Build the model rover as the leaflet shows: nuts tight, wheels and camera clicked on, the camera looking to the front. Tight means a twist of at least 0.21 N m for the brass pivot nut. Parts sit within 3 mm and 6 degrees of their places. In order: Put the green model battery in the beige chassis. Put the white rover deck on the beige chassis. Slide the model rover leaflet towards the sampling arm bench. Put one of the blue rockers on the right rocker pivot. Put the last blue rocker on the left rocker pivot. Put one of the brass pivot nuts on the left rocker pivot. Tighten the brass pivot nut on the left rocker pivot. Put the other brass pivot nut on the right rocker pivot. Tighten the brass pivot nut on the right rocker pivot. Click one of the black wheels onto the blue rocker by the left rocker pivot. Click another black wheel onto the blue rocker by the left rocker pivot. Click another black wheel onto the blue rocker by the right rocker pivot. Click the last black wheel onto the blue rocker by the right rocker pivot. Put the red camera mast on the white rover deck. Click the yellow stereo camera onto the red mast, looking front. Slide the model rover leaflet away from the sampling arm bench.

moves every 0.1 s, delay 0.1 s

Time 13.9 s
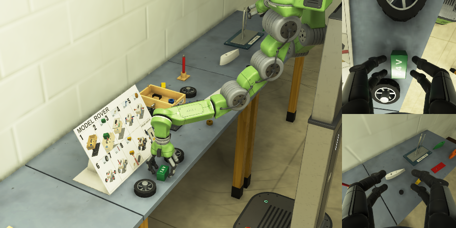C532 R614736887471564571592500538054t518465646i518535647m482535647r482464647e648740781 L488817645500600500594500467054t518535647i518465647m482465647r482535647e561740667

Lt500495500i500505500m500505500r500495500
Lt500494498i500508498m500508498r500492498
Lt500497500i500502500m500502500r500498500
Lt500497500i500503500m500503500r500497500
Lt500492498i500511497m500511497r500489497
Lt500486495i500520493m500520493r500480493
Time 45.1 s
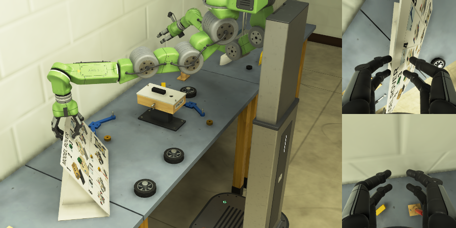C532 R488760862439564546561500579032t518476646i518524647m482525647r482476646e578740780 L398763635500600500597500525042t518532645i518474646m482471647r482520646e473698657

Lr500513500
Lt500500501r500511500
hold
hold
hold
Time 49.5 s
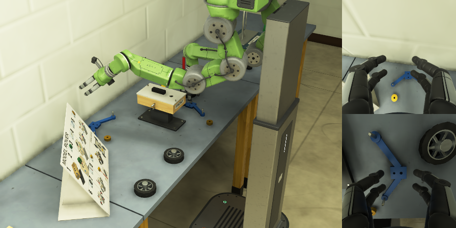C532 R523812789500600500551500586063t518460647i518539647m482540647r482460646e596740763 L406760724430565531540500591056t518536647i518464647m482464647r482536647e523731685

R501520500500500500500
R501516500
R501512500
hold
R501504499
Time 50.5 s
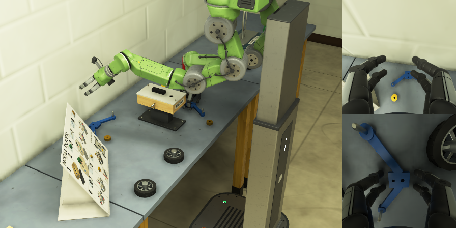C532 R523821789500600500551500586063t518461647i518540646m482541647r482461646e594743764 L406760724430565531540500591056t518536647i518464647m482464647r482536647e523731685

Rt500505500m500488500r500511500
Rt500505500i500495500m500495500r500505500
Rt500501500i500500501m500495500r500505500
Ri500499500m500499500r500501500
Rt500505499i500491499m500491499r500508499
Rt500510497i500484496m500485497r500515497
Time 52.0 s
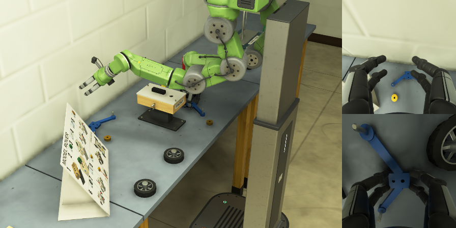C532 R523821789500600500551500586043t518471646i518530646m482530646r482471646e594743764 L405761724430565531540500591056t518536647i518464647m482464647r482536647e523731685

R483469516492479514500
R478470519492473518500
R478474518494470520500
R479477515496468522500
R479478512498468523500
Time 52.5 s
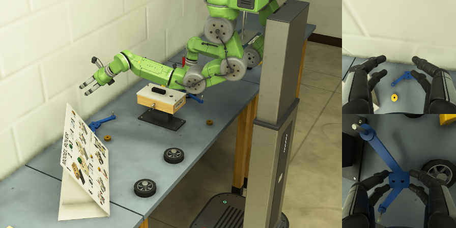C532 R514806796479597486515518597043t518471646i518530646m482530646r482471646e593741764 L406760724430565531540500591056t518536647i518464647m482464647r482536647e523731685

R481479508500468524500
R483481506502468524500
R484483503503468525500e491507510
R485485500503468526500
R487486498504469527500
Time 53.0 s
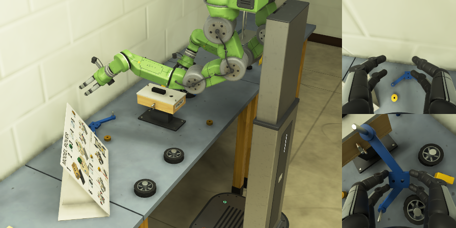C532 R502795799452580464447507585043t518471646i518530646m482530646r482471646e588744770 L406761724430565531541500591056t518536647i518464647m482464647r482536647e523732685

R488487497505470527500
R491490494505471528500
R493492492505472529500
R495495491505473530500
R496498490504474530500
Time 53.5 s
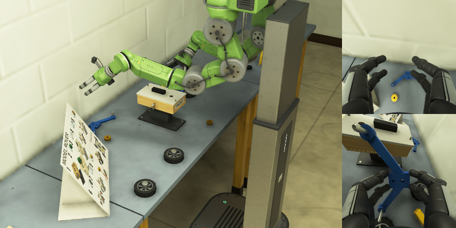C532 R497789797443559443419470550043t518471646i518530646m482530646r482471646e584746775 L405760725430565531541500591056t518536647i518464647m482464647r482536647e523732685

R498500490504476532500
R501502489504478533500
R505505488504480535500
R507507488504482536500
R510510487503486537500
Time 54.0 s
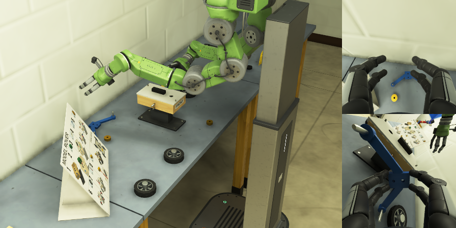C532 R496789791445531423438423513043t518471646i518530646m482530646r482471646e579747782 L405760725430565531540500591056t518536647i518464647m482464647r482536647e523732685

R513512487503489537500
R514513486503493533500
R512511486503497527500
R507508485502499517500
R501504486502499509500
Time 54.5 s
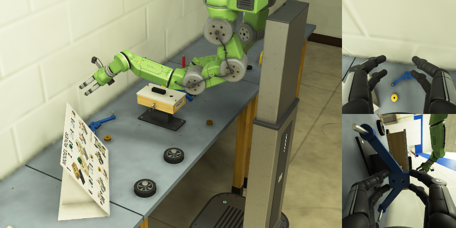C532 R502794784448503414492400502043t518471646i518530646m482530646r482471646e575749788 L405760725430565531540500591056t518536647i518464647m482464647r482536647e523732685

R499501491
hold
hold
hold
R500499499
R499499496
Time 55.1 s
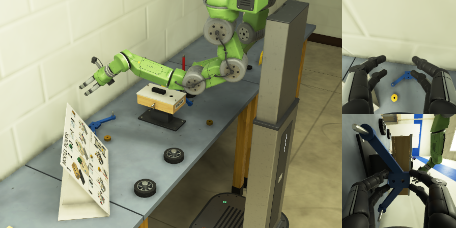C532 R502796780449500414500400500043t518471646i518530646m482530646r482471646e574750787 L405760725430565531540500591056t518536647i518464647m482464647r482536647e523732685

R498499494
R498498494500501500500
R498498494
R498498494
R498499495
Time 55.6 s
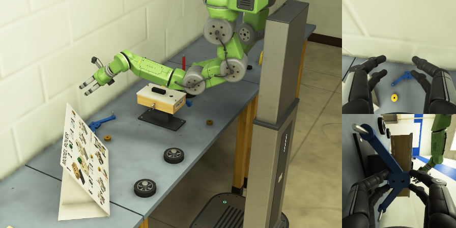C532 R500795778448500414500400500043t518471646i518530646m482530646r482471646e575750785 L405760724430565531540500591056t518536647i518464647m482464647r482536647e523732685

R498500495
R498500494
R498499494
R498499495
R498499494
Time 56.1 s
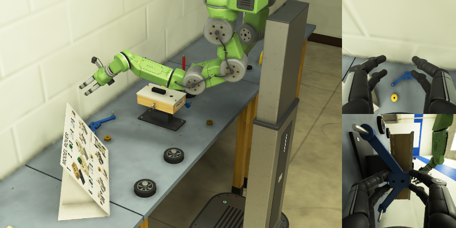C532 R499795775448500414500400500043t518471646i518530646m482530646r482471646e575751784 L406760725430565531540500591056t518536647i518464647m482464647r482536647e523732685

R498499494
R497499495
R498499495
R498499495
R498500494
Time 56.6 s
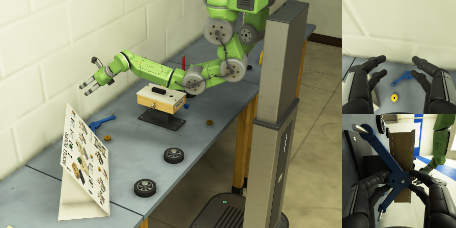C532 R497795773448500414500400500043t518471646i518530646m482530646r482471646e575751782 L406760724430565531540500591056t518536647i518464647m482464647r482536647e523732685

R498500494
R497500493
R496500491
R495499490
R497499492
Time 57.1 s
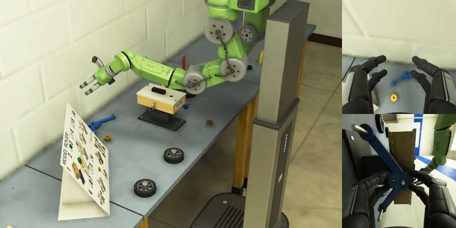C532 R496795771448500414500400500042t518471646i518530645m482530646r482471646e575751781 L406760725430565531540500591056t518536647i518464647m482464647r482536647e523732685

hold
R500500499
hold
R500499499
hold
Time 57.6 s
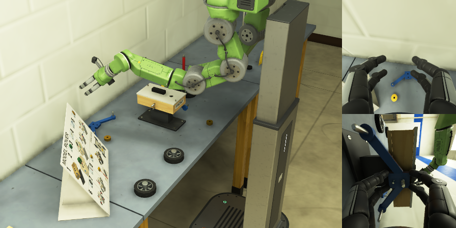C532 R495795770448500415500400500043t518471646i518530645m482530646r482471646e575751781 L406760725430565531540500591056t518536647i518464647m482464647r482536647e523732685

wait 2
Rt500507499i500489498m500490498r500510498
R501500500t500501500i500498500m500498500r500502500
Rt500499500i500501500m500501500r500499500
Rt500499500i500501500m500501500r500499500
R501499500t500498500i500501500m500502500r500498500
